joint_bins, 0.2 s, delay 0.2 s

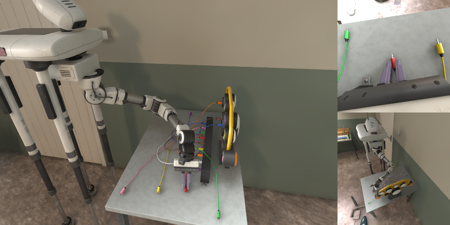R joints -36 67 89 95 -81 -65 26, 760 -238 765, 7 -51 -86, -99 -14 0, 11. Torso joints 608. Base. Camera 843 -855 1517, -20 84 -50, 98 22 -3

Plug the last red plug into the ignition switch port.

123 134 123 137 129 124 108 1 131 128 128 128
